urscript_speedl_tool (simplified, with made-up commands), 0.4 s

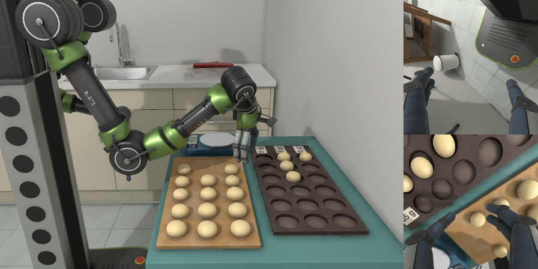R 128 419 879, 1 100 0, -50 0 -86, 56, tips 0 -37 146, 12 36 146, -12 36 147. L -308 638 1163, 20 76 -62, -24 65 72, 126, tips 0 75 145, 12 -74 147, -12 -74 147. Base. Camera 1351, -1 38 93, 100 2 0

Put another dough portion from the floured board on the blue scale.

right: speedl(in_tool([-0.080, 0.024, 0.022, 0.00, 0.00, 0.00]), a=5)
right: rq_move(141)
right: set_thumb([0.000, 0.000, 0.000])
right: set_index([0.000, 0.000, 0.000])
right: set_middle([0.000, 0.000, 0.000])
left: speedl(in_tool([0.001, 0.000, 0.000, 0.00, 0.00, 0.00]), a=5)
left: rq_move(0)
left: set_thumb([0.000, 0.000, 0.000])
left: set_index([0.000, 0.000, 0.000])
left: set_middle([0.000, 0.000, 0.000])
set_base([0.000, 0.000, 0.000])
